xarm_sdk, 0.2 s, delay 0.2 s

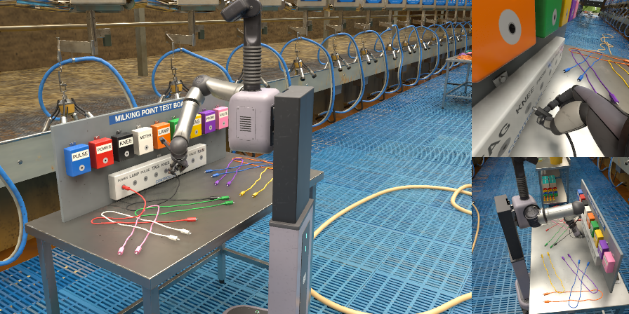R 449 -125 874, 63 -4 -78, -31 -93 -21, 3, tips 14 28 104, 14 49 105, 5 38 53, -8 36 47. Base. Camera -466 1565 1530, 33 -90 -30, -94 -35 0
arm.set_servo_cartesian([449.3, -124.7, 873.8, -165.1, -36.3, -27.6])
arm.set_gripper_position(31)
arm.move_thumb(14.3, 28.0, 104.2)
arm.move_index(13.8, 49.1, 105.3)
arm.move_middle(5.3, 37.9, 53.0)
arm.move_ring(-8.3, 36.0, 46.7)
base.move(0.0, 0.0, 0.0)

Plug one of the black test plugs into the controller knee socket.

arm.set_servo_cartesian([450.1, -124.2, 870.5, -165.1, -36.2, -26.6])
arm.set_gripper_position(0)
arm.move_thumb(17.5, 52.2, 93.9)
arm.move_index(17.6, 25.7, 94.1)
arm.move_middle(5.3, 37.9, 52.9)
arm.move_ring(-8.2, 36.0, 46.7)
